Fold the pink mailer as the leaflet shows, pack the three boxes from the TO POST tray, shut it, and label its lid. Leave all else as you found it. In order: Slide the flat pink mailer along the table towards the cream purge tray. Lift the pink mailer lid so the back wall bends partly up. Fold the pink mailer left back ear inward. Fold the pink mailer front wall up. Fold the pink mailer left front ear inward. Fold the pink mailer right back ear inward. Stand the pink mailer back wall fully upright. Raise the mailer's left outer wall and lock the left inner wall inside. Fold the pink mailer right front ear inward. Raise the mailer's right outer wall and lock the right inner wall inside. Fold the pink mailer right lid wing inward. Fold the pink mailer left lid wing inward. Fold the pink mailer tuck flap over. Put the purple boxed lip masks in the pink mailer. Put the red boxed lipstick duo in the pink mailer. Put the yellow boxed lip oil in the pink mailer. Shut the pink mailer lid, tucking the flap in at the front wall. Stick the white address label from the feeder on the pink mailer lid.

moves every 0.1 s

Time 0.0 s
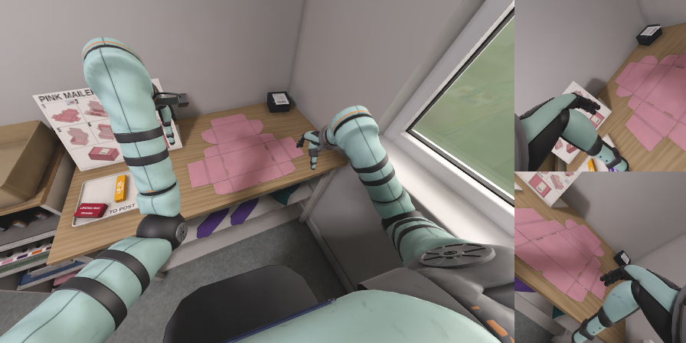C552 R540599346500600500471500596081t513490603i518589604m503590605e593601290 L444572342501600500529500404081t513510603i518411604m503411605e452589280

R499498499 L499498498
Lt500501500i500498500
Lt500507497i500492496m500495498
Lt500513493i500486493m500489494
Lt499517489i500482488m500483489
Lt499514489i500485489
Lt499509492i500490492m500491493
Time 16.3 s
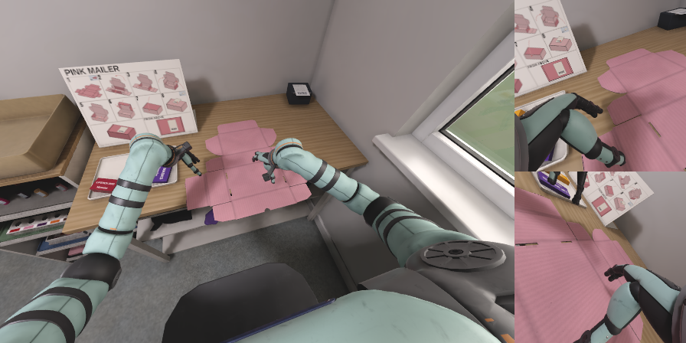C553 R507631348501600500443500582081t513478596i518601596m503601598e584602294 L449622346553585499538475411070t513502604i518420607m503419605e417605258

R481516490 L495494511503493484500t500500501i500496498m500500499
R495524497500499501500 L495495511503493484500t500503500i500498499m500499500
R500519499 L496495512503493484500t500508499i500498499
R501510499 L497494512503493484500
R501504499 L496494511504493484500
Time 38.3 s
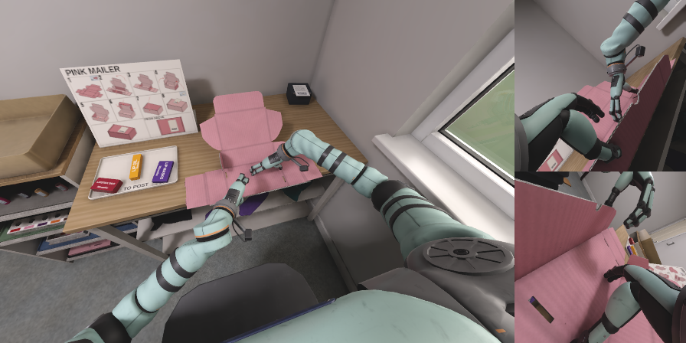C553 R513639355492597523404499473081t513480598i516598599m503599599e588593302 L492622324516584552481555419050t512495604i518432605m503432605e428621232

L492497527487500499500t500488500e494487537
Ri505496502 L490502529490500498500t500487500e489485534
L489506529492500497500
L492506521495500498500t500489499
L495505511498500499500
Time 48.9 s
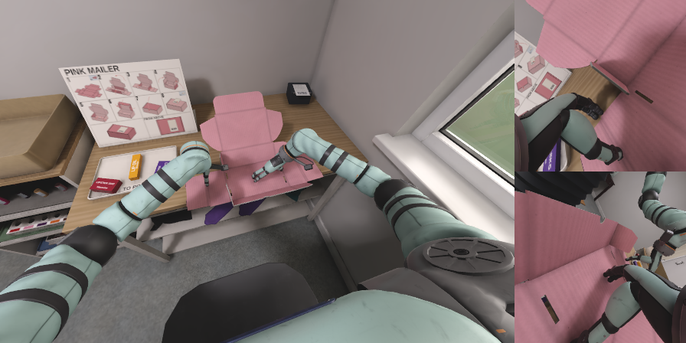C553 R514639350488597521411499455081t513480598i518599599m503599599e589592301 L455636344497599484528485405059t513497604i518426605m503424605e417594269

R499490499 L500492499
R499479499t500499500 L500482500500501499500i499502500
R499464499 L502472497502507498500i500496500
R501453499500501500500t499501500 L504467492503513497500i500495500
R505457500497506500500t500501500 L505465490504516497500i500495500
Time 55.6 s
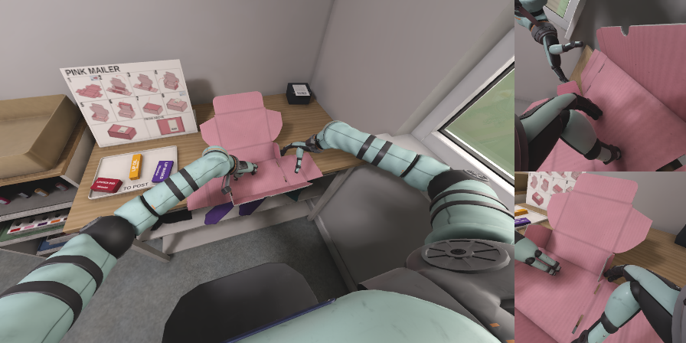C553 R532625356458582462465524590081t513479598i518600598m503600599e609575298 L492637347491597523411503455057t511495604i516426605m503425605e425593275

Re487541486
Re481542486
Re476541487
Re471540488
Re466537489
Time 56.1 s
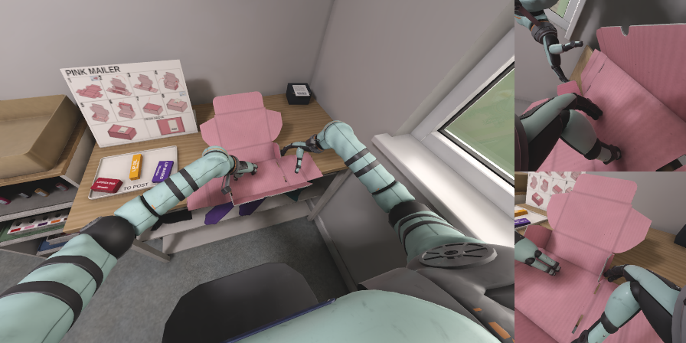C553 R532625356458582462465524591081t513479598i518600598m503600599e597598290 L492637347491597523411503455057t511495604i516426605m503425605e425593275

Re460534491
Re458528493
Re473516497
hold
hold
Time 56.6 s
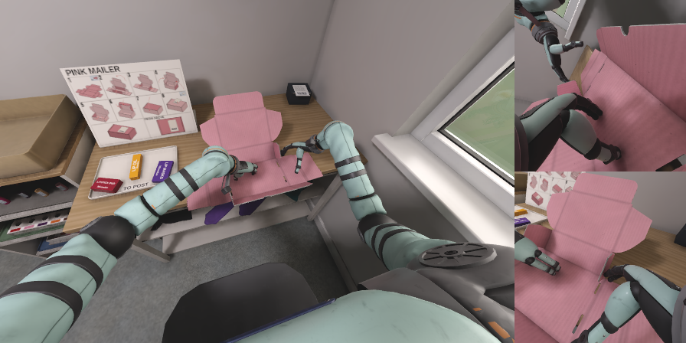C553 R533625356458582462465524591081t513479598i518600598m503600599e582609287 L492637347491597523411503455057t511495604i516426605m503425605e425593275

hold
R500497511494505502500t500502500i500496502m500497501
R502495522488510504500t500505503i500493504m500494504
R502494526486511505500m500495503
R501495526487512505500t500503502i500495503m500495503
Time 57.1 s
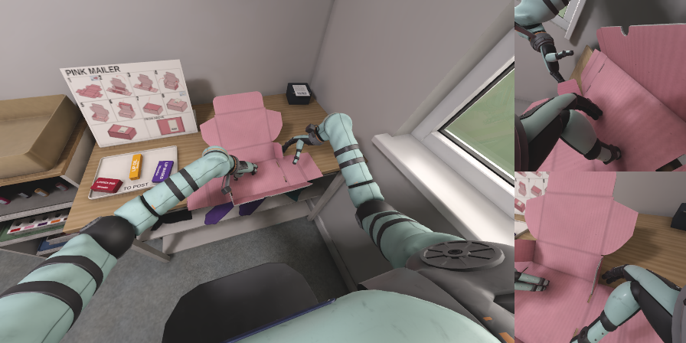C553 R533623364447572455476538589081t513483600i518594602m503595602e581605294 L492637347491597523411503455057t511495604i516426605m503425605e425593275

R500498526488512505500
R497504524489510504500t500503502
R490515517493506502500t500507502i500498500m500500499
R481522509t500503501i501500500m500499500
R472514500i500501500e480508499
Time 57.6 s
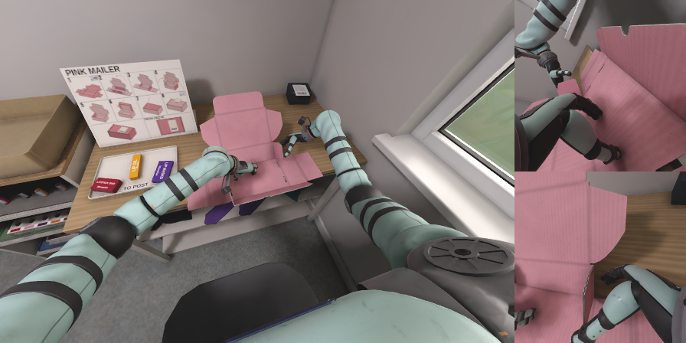C553 R527629373438563452484550585081t513488602i518591603m503593603e573600303 L492637347491597523411503455057t511495604i516426605m503425605e425593275

R469504493502500500500i500501500
R481500490507500502500
R495500490513500503500
R501500490515500504500
R501501491515499505500i501498501
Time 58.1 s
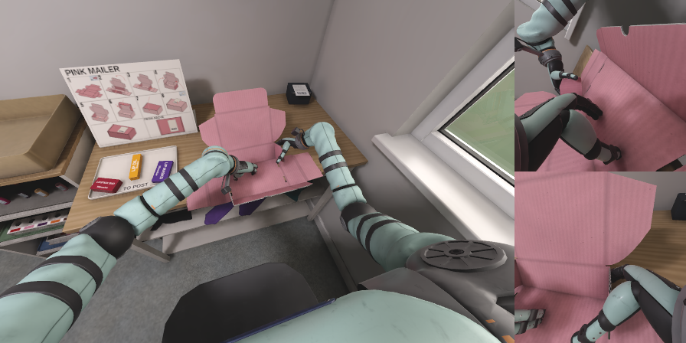C553 R521630369435567465482531593081t513487602i517593602m503592603e571608294 L492637347491597523411503455057t511495604i516426605m503425605e424593275

R501503492515499505500
R500504493515499505500i501497501
R500504493515499505500
R501505493514500505500i501497501
R500505493514500504500i501497501
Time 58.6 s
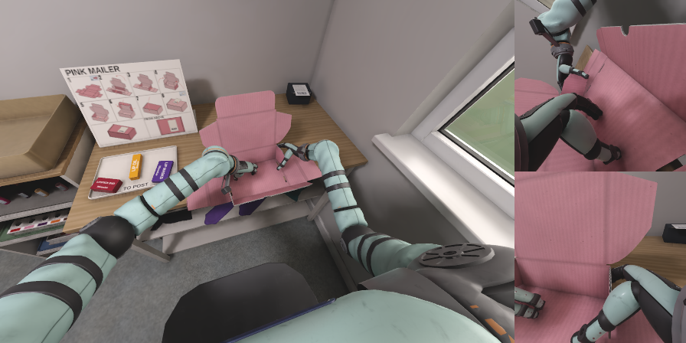C553 R522632366428568484481502598081t513487602i518592602m503592603e571616281 L492637347491597523411503455057t511495604i516426605m503425605e425593275

R500505493514500503500i501497501
R499507494509503497500e490508482
R497507496504506490500
R496506496501508488500
R496506496501507488500e497504492
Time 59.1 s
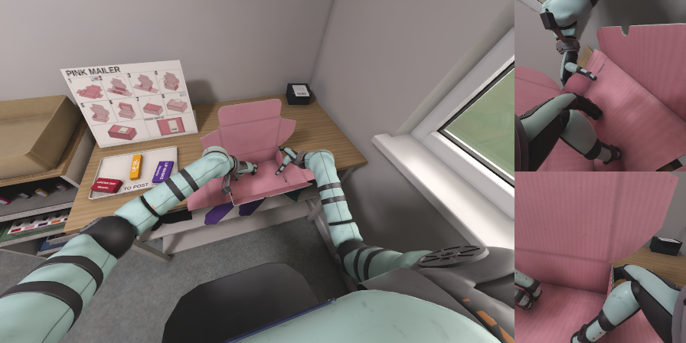C553 R522635364436577500490492599081t513487602i518593602m503592603e567620272 L492637347491597523411503455057t511495604i516426605m503425605e425593275

R497507498503501492500i500497502e507501497
R499507499504496497500t500503501i500498501e513498500
R500508499504493499500t500508502i500494502m500498500
R500509499503493499500t499510503i500490503m500497501
R500508499502496499500t495509502i501493502m500498500
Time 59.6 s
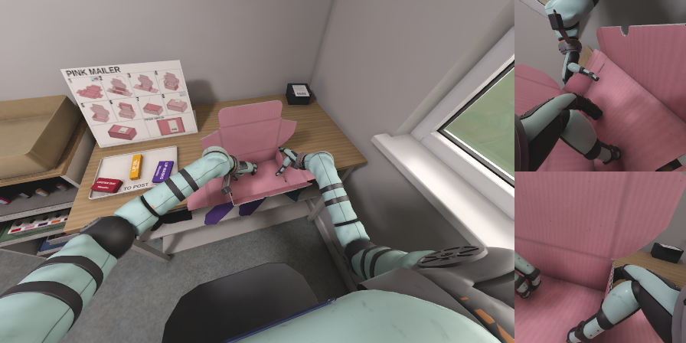C553 R523637365439579501484486598081t519488603i517591602m503590604e572619273 L491637347491597523411503455057t511495604i516426605m503425605e425593275

R498507499t495511502i500494502
Rt494511502i500494502m500499500
Rt494513503i500493503m500499501
R497507499502499499500t494516503i501491503m500498501
Rt494514503i501493503 Le497494504
R497506499t493511503 Le493485509
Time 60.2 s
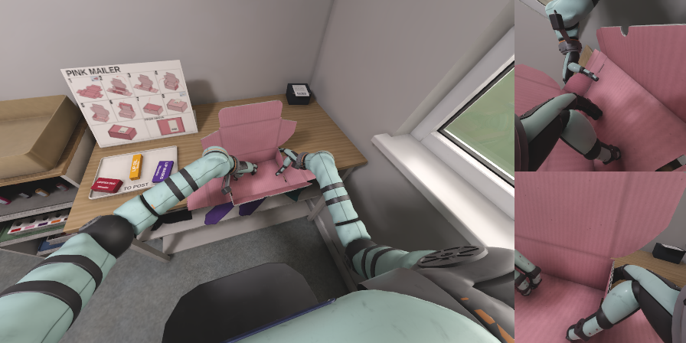C553 R523637364439580500482487597081t521490603i516591602m503588605e573619273 L492637347491597523411503455057t510495604i515426605m503425605e424592276

R497506499502500499500t492507502i501495502m500501500 Le492481511
Rt492504501i501496501m500502500 L497506500i502499500m500499500e493481511
Rt492503501i501497501 L497495499t502502500i502498500m500498500e494485508
Rt492502501i501498501m500502500 L498481498t502505500i502496500m500497500e493486505
Rt492502501i501500501 L501461496t501505500m500496500
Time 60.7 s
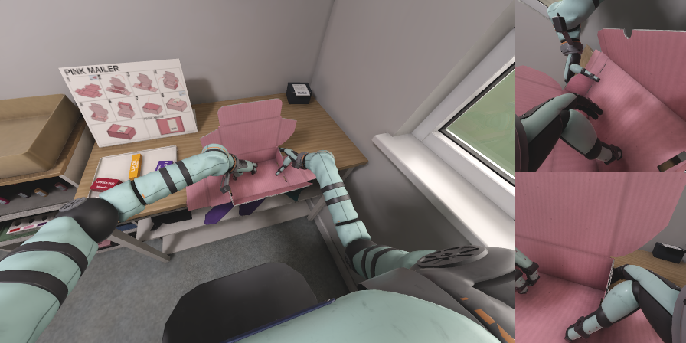C553 R523637364440580500482487598081t522488603i517591603m503590605e573619272 L491633346490597522411501455061t512497604i517424605m503424605e419582280

Rt491502501 L500452492500498499500
Ri501498501 L494455486501495497500
Rt491501501m500501500 L487464481501491494500i500499500
L482477478501488491500
L480489477501486490500
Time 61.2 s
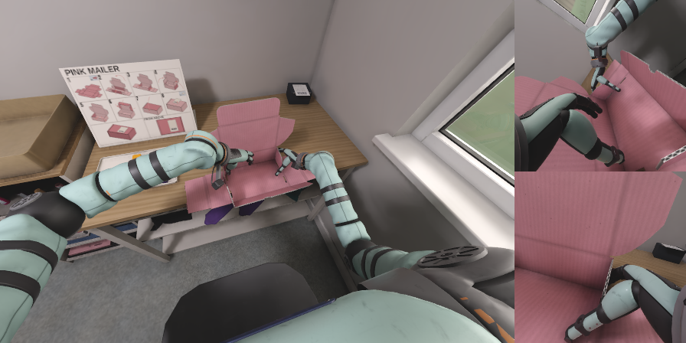C553 R523637363440580500483487598081t522488603i517593602m503591605e573619271 L487613338496597523418510444067t513501604i518421605m503421605e407576277

L479495476500485490500
Ri500498501 L479496476501485490500
L480496476501486490500
L480496476501486491500
L479496476501485491500
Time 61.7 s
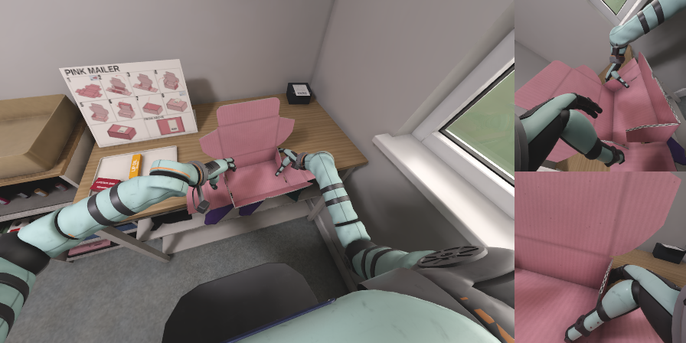C553 R523637364440580500483486598081t522488602i517594602m503591605e573619271 L476610325508596526440525424067t513501604i518421605m503421605e395585261

L479497475502485490500
L478500475503486491500
L475505476504486493500
L472513477506485495500
L470519478509485497500
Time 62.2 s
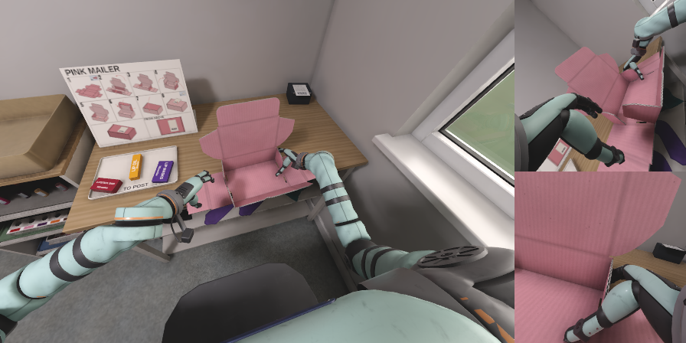C553 R523637364440580500482487598081t522487602i517593602m503591605e573619272 L463612312514592536469538413067t513501604i518421605m503421605e388596237

L468523478510486499500
L468525479511486500500
L469526480511486499500
L471528482511486499500e517512442
L478532486511485500500e529517450
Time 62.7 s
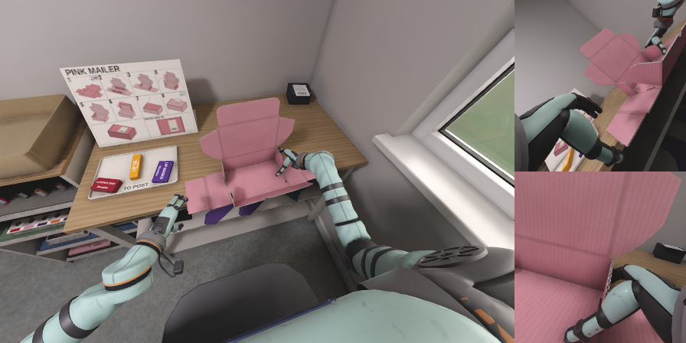C553 R523637364440580500482487598081t522487602i517593602m503591605e573619272 L445626302504583556494556418067t513501604i518421605m503421605e392604203

L486537490511485500500e542522458
L493541495511486500500e553525468
L498544498511486500500e556525480
L501546499511485500500e546520496
L502539499510488500500e532515507
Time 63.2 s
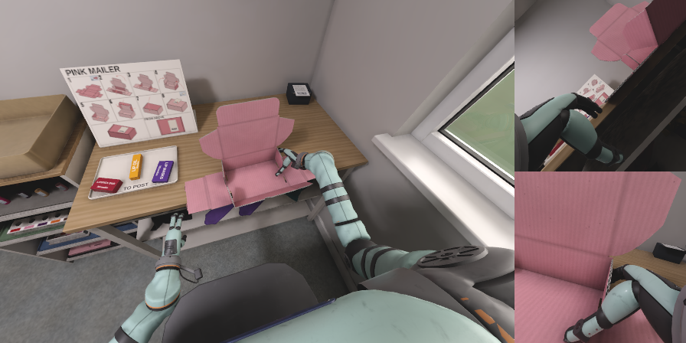C553 R523637364440580500482487598081t522487602i517593602m503591605e573619272 L440650299486570571516572432067t513501604i518421605m503421605e417617189

L502519500506494500500
L501504500
hold
hold
R499506498t491504502
R499507498t491508503i501495502m500498500
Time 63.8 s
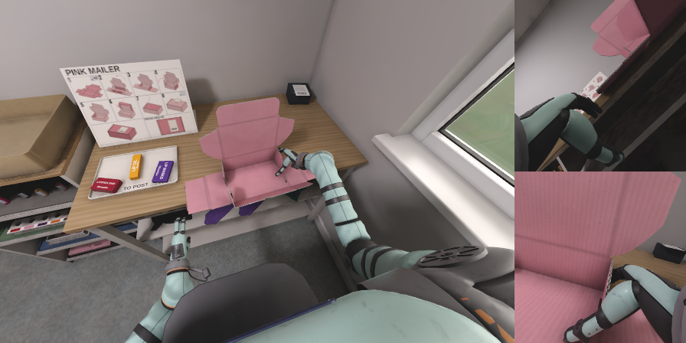C553 R523637364440580500482487598081t522487602i517593603m503591605e573619272 L440655299483566573520575437067t513501604i518421605m503421605e421618190

Rt491512503i500493502m500497500
hold
Rt490513504i500493503m500497501
hold
hold
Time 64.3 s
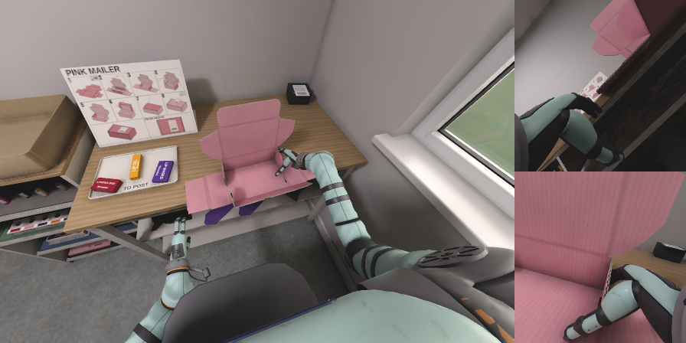C553 R523638364440580499482487598081t523489603i517590604m503587605e573619273 L440655300483566573520575437067t513501604i518421605m503421605e421618191

Rt490512503
hold
hold
L515500504500498500500
L530500507500497500500
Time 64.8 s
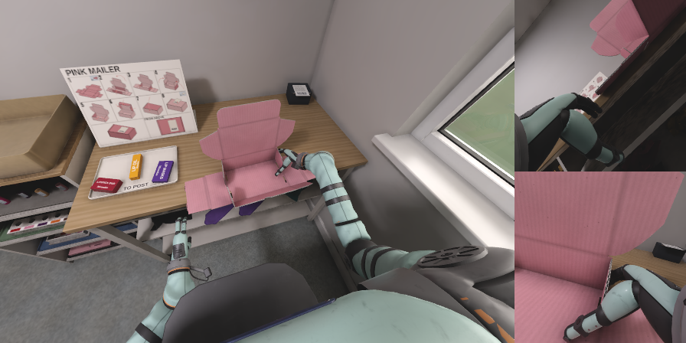C553 R523638364440580500482487598081t523488603i517591604m503587606e573619272 L443655300482566573520575437067t513501604i518421605m503421605e424619191

L534497510
L531493512500499500500
L517485508500499498500
L504479502500501495500
L499477500501501494500
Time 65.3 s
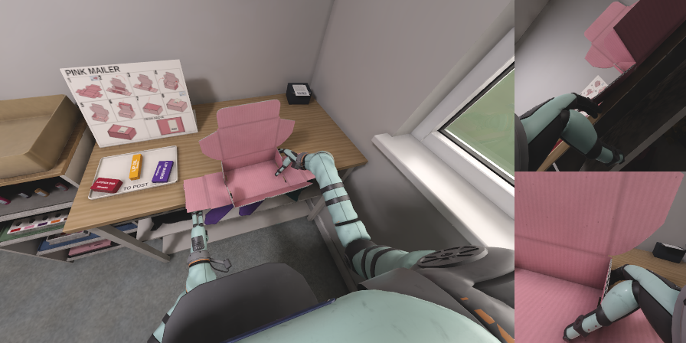C553 R523638364440580500482487598081t524488603i517590604m503587606e573619272 L455649304482566573524575438067t513501604i518421605m503421605e434622194

L500477500501501494500
L502477501501501494500
L505476502501501494500e500500499
L509472504502501492500
L513469505502501491500i500499500
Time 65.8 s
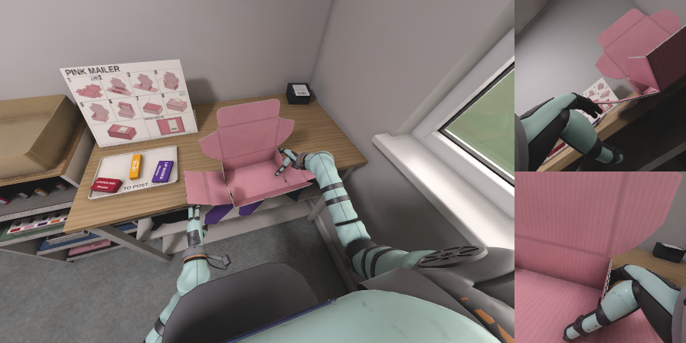C553 R523638364440580500482487598081t524488603i517590604m503587606e573619272 L458636305492566575532572439066t513501604i517422605m503421605e435622192

L519470507503501490500e504503511
L524474509503502490500i500498500e504504516
L528479510503502490500i501498500e515504515
L530483511503501489500i501497500e522503514
L532488511503501489500e524502514
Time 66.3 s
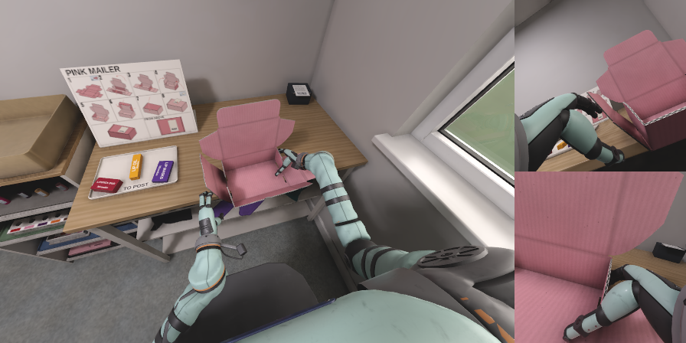C553 R523638364440580500482487598081t524488603i517590604m503587606e573619272 L472623310507562578545568442067t513501604i517421605m503421605e442624199

L532493510504501490500
L522499504507498494500i501500500
L512502499508495498500
L503499503501498496500i501502500e504501506
L497496511493501493500e500502512
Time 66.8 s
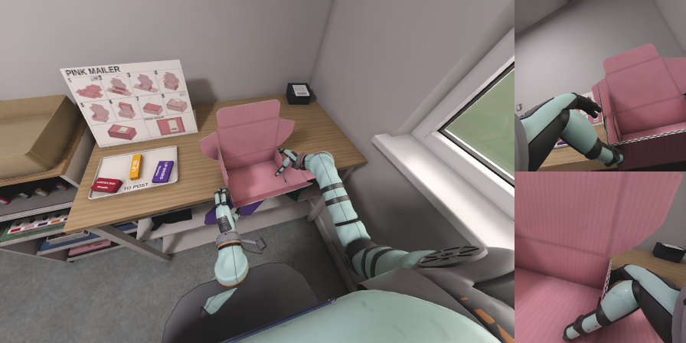C553 R523638364440580500482487598081t524488603i517590604m503587606e573619273 L482621313511554583555566450068t513501604i518419605m503421605e451624203

L495494517490502492500i501502500e504501515
L496494520491501492500e504500520
R498506499 L496495520495499493500e499501523
L496496518498498495500i500501500e496501523
L497497512t501497500e497500514
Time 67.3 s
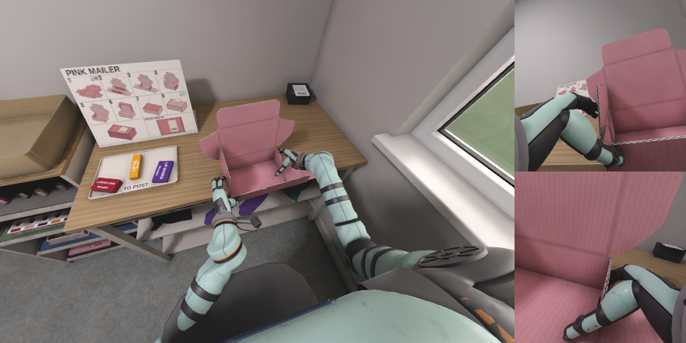C553 R523638364440580500482487598081t524488603i517590604m503587606e573619273 L481619323519562576563552442069t511502604i518421605m503421605e451624214

L499499505500499500500t502497501e499500505
Lt502496501
Lt503496501i500500501
L500499501501500501500
L501498502502503507500t503496501i500500501
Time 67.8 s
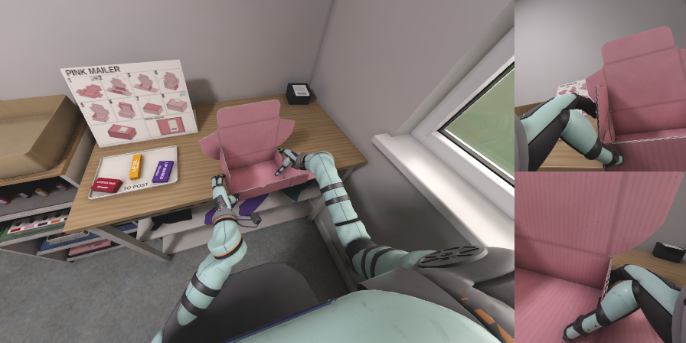C553 R523638364440580500482487598081t524488603i517590604m503587606e573619273 L480619324518562577563552443068t511502604i518421606m503421605e450624215

L502497502503507513500
L503497503501510515500t503496501
L504497504499512514500t501494501m500502500
L505498505497514512500t500491501i501503500m500503500
L505498505495515510500t500492501e471496520
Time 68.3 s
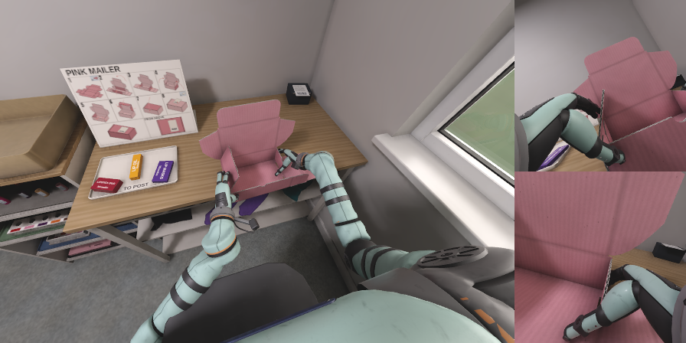C553 R523638364440580500483487598081t524488603i516590604m503587606e573619273 L483618325517566573537564433067t513501605i516421606m503422605e440624221

L505499505493516509500
L505500506492516508500
L504501506490515506500
L503502506487513504500
L502503507485510502500e485489528
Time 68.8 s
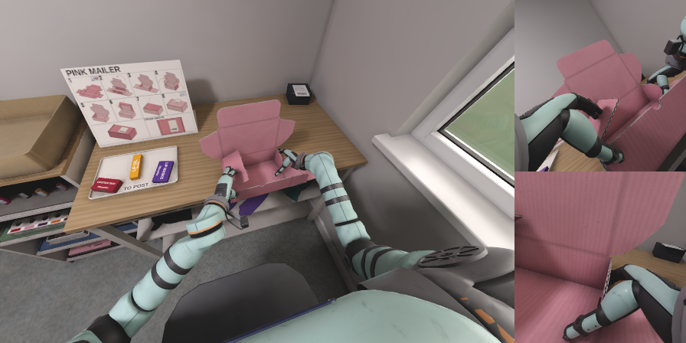C553 R523638364440580500483487598081t524489603i516590604m503587606e573619273 L485619327526580553508553416064t513500605i517423606m504423605e426620234

L502503507483508501500
L501504506482507500500
L501505506482505499500t500496500i500499500m500499500
L499506506481501499500t500497500i500498500e502491523
L498506505481498499500t500498500e498488525
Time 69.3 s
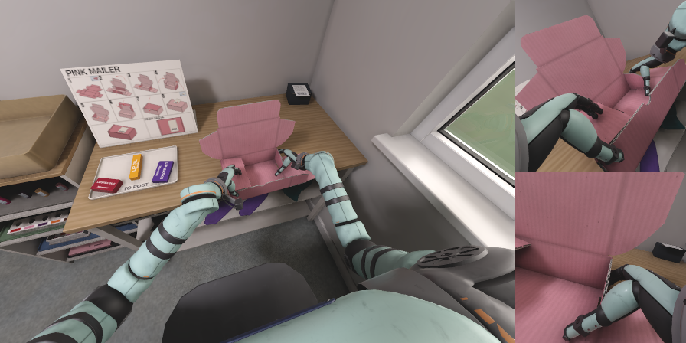C553 R523638364440580500483487598081t524489603i516590604m503587606e573619272 L486622329532592521499523403064t513499605i518423606m504423605e425615247

L496505504483494497500t500499500i500498500m500499501e498489520
L495504503485491497500i500498500e498489517
L496501502485494500500t500499500m499498501e496485523
L498497502483499503500e496480528
Rt488512503i501493502m500499500 L499495502482503504500t500497500i500501500m499500500
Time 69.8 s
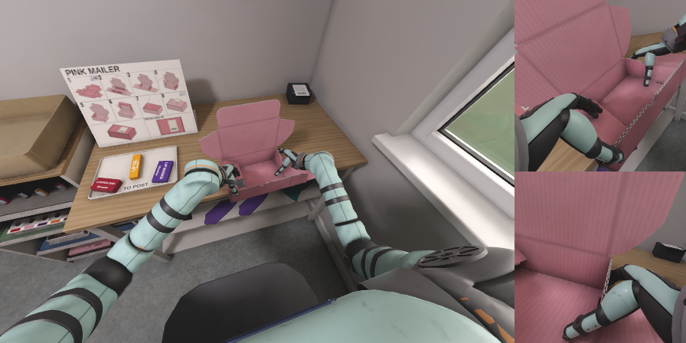C553 R523638364440580500483487598081t525488603i517590604m503587606e573619272 L486622329532594495507492401066t513500605i518420606m505422605e423607260

L499494502483504505500t500494501i500503500m499502500e501476528
L499494502485506506500t500492501i500505500m499503500e498472530
L497494503486508507500e502473526
Rt489514504i501494502m500498500 L497495503488510508500t500506499i500498499m499499500e506477522
L497496503491512509500e504476520
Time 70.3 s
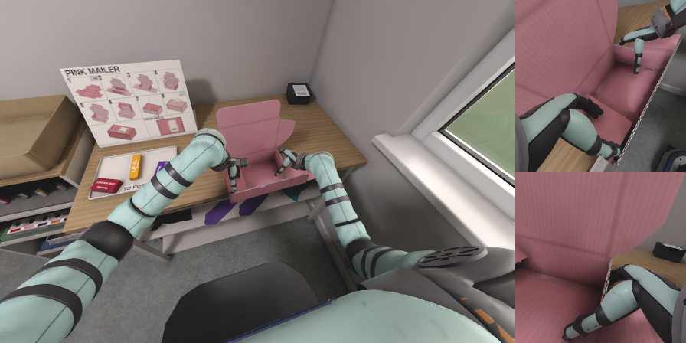C553 R523638364440580500483487598081t525488603i517587605m503586606e573619272 L485620329518592465496465406058t513494605i518424606m505422605e424593274

L496498503494514508500t500507499m498498500e501477518
L495498503496515507500m498498500e502482512
L495499502499516506500e503490507
L496500502501517505500m498498500
L496501501503516505500m498497500
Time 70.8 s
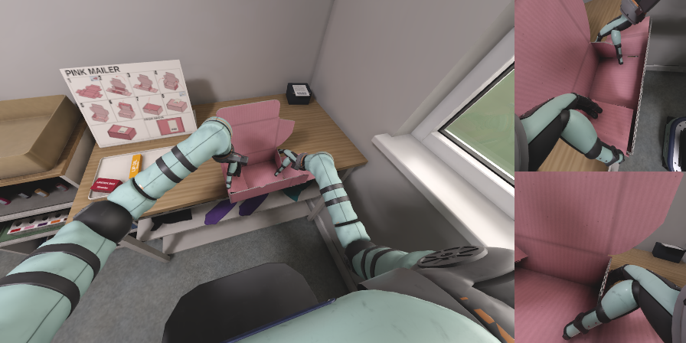C553 R523638364439580500483487598081t525489603i517589604m503585605e573619272 L483619330494591459473459413066t513500605i518421605m503422605e425585280

L495501501504516504500m499497501
L495501501505516502500m499497501
L495502501507516501500m499497501
L495502500508516501500
L495502500509515501500
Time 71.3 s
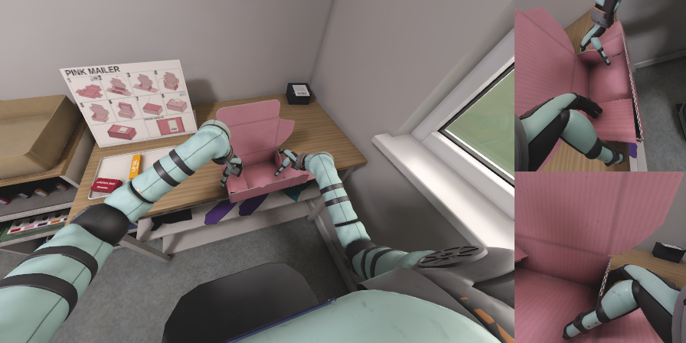C553 R523638364439580500483487598081t525489603i517588604m503585605e573619272 L481620332479594475448467421067t513500605i518421605m503420606e423587278

L495503501510514500500
L495504501510514498500m500499500
L495504502510513496500
L495505502511512495500m501500500
L495506503512511493500
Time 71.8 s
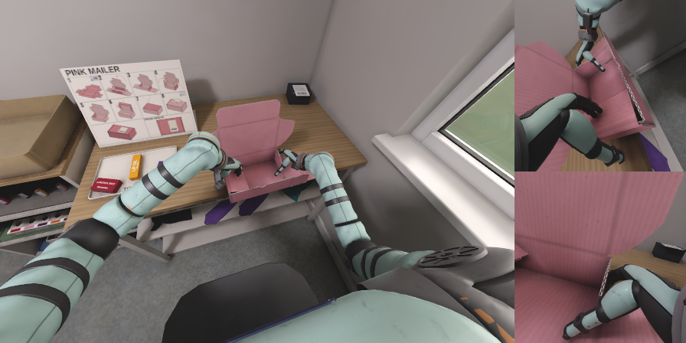C553 R523638364439580500483487598081t525489603i517588604m503585605e573619272 L479622333479598500428485432068t513500605i518421605m503419606e417593272

L496506503512510492500m501501499
L496506503512510492500
Rt488512503 L496506503512510492500m500501500
L496506504512510492500m500501500
L497507505513510492500
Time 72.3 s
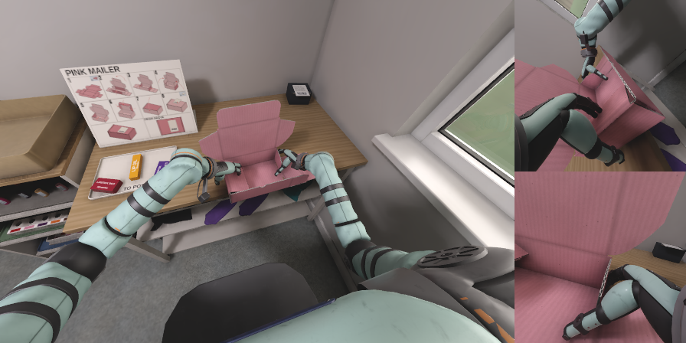C553 R523638364439580500483487598081t525489603i517588604m503584605e573619272 L478625336496597526416511448067t513500605i518421605m504420605e411600262

L498508506513508490500e497514481
L499508507512507489500i500501501
L501508508513507489500
L501509509512505489500
L502511507507502493500
